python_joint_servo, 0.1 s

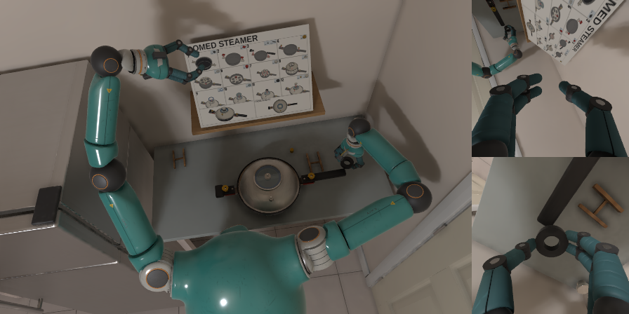R joints 67 99 -56 99 -79 83 161, 425 -477 961, 0 1 -100, 79 61 1, 42, tips 0 -29 145, 12 30 146, -12 30 147. L joints 150 49 -72 40 -43 83 40, 483 16 1555, 33 -81 -48, 89 10 44, 26, tips 0 22 146, 12 -21 147, -12 -21 147. Torso joints 460. Base. Camera -227 -96 2178, 53 5 -85, -11 -99 -12
right.servo_j([1.170, 1.731, -0.976, 1.725, -1.375, 1.446, 2.807])
right.gripper.move(0.042)
right.move_thumb(0.000, -0.029, 0.145)
right.move_index(0.012, 0.030, 0.146)
right.move_middle(-0.012, 0.030, 0.147)
left.servo_j([2.625, 0.855, -1.258, 0.700, -0.744, 1.455, 0.706])
left.gripper.move(0.026)
left.move_thumb(0.000, 0.022, 0.146)
left.move_index(0.012, -0.021, 0.147)
left.move_middle(-0.012, -0.021, 0.147)
torso.move(0.460)
base.move(0.000, 0.000, 0.000)

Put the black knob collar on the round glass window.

right.servo_j([1.221, 1.689, -0.935, 1.854, -1.380, 1.511, 2.834])
right.gripper.move(0.027)
right.move_thumb(0.000, -0.014, 0.141)
right.move_index(0.012, 0.017, 0.143)
right.move_middle(-0.012, 0.017, 0.144)
